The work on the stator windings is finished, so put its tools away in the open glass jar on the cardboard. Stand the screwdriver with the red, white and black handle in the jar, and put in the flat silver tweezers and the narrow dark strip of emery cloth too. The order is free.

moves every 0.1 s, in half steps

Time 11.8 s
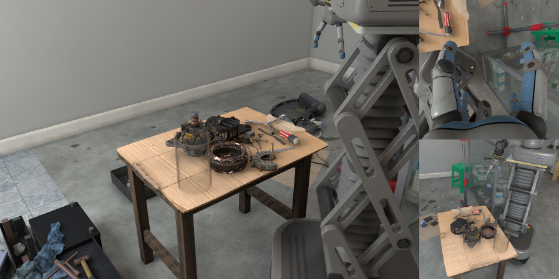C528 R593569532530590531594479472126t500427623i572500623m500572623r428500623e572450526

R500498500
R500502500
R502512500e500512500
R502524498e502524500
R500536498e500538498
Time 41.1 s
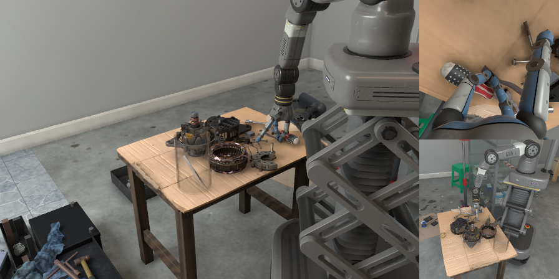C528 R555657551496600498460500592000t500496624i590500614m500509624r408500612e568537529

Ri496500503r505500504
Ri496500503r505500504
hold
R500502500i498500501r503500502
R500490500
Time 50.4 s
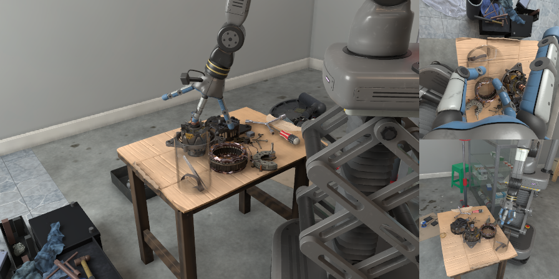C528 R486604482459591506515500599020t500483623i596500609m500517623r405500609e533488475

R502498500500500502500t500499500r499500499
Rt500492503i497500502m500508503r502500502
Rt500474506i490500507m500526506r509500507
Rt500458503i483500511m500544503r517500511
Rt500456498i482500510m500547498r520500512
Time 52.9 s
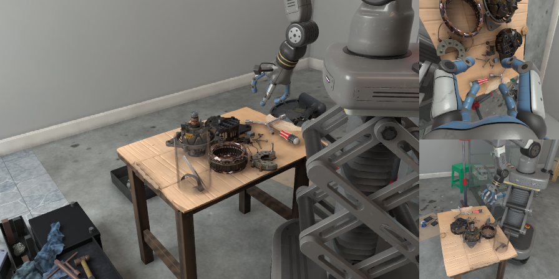C528 R541608526467587537535475590061t500460623i535500623m500535623r465500623e553491514

R599536523506510491500t500508499i492500498m500492498r508500498
R596542518504510491500t500502500i502500500m500502500r498500500
R593546516505508493500
R581556513507508493500
R565562510507508495500
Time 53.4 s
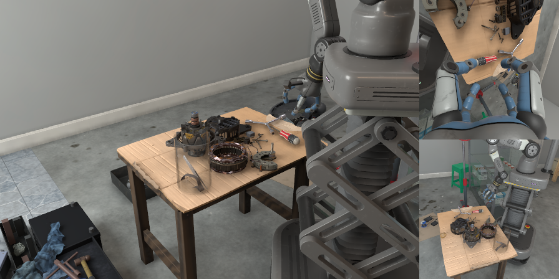C528 R566621532477587544540467586058t500464623i536500623m500536623r465500623e572508531

R542562506509504498500i501500500
R524558503508502500500
R512546500506502499500
R504532499504500501500
R500516498502500500500
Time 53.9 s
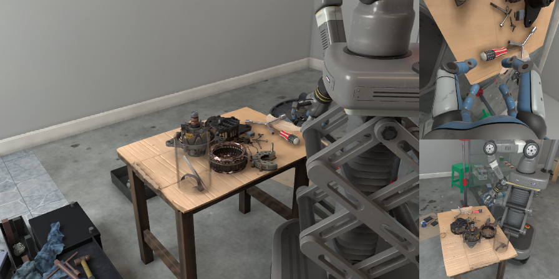C528 R573635533479584550541462583059t500464623i537500623m500537623r464500623e580525534

hold
R500498500
hold
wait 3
R498500500
hold
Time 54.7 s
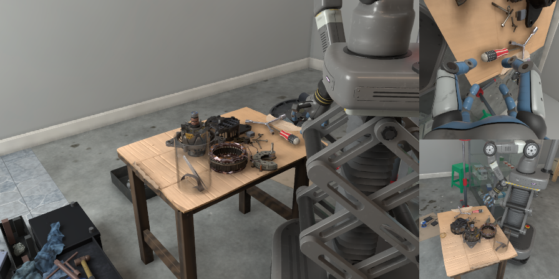C528 R573636533479584550542462582059t500464623i537500623m500537623r464500623e579526534

hold
R502498498
hold
R499504506
R492516521500498502500
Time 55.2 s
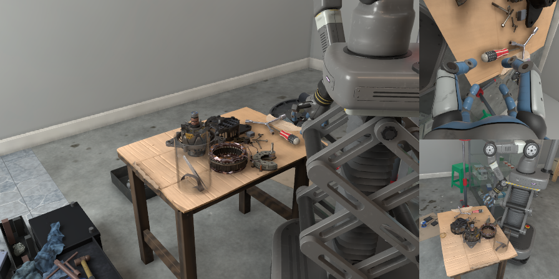C528 R573636533479584550542462582059t500464623i537500623m500537623r464500623e579527534

R488528532
R484536540500496500500
R484542542
R487546538
R488544530
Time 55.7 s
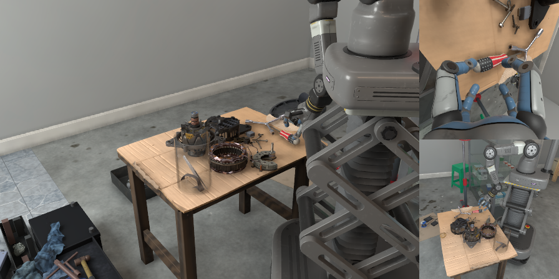C528 R568647543477584549540462583060t500464623i537500623m500537623r464500623e578533533

R492540523
R495532513500498498500
R497524507
R499514504500500500500
hold
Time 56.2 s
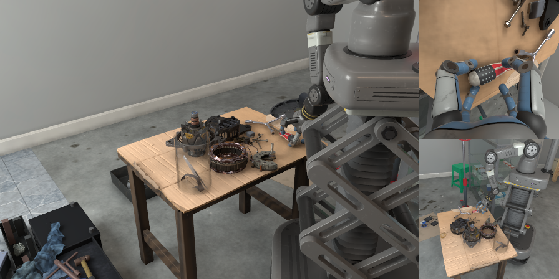C528 R567654547477584549539462584058t500465623i537500623m500537623r464500623e577539531

R500504500
Rt500498501
Rr498500501
Rt500504501i495500500m500495500r504500501
hold
Rt500504500m500495500r505500500
Rt500505500i495500500m500495500r505500500
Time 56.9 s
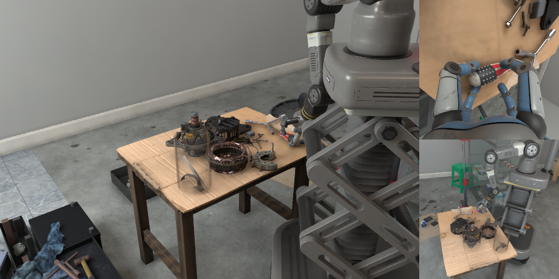C528 R567655546477584549539462584050t500469623i533500623m500532623r468500623e577539531

R502502502t500505500i495500500m500495500r505500500
Rm500495500r505500500
Rt500504500i495500500m500495500r504500500
Rt500504500i495500500m500495500r505500500
Rt500499500m500495500r499500500
